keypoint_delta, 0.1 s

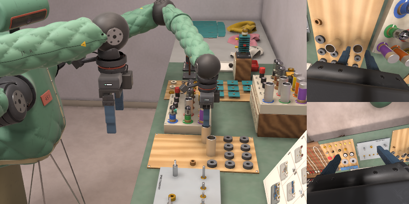R -104 446 879, 0 100 0, 7 0 100, 110. L 174 698 1328, 0 100 0, 13 0 99, 44. Base. Camera 793, -1 42 91, 100 3 0

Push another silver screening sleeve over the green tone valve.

R500500500 L500507500 B500500500
